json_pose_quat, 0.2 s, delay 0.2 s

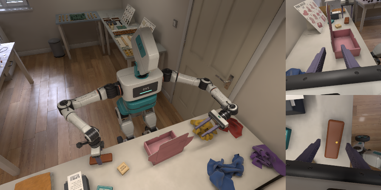R 376 -438 56, 0 0 -100, -97 25 0, 85. L 558 197 194, 0 -91 -42, -100 0 0, 51. Base. Camera 895 -398 1054, -65 32 -69, 43 90 2
{"right": {"position": [0.376, -0.438, 0.056], "rotation": [0.002, -0.610, 0.792, -0.001], "gripper": 0.085}, "left": {"position": [0.558, 0.197, 0.194], "rotation": [0.380, 0.597, -0.596, 0.380], "gripper": 0.051}, "base": [0.000, 0.000, 0.000]}

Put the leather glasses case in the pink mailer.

{"right": {"position": [0.374, -0.439, 0.017], "rotation": [0.002, -0.610, 0.792, 0.000], "gripper": 0.075}, "left": {"position": [0.559, 0.197, 0.194]}}
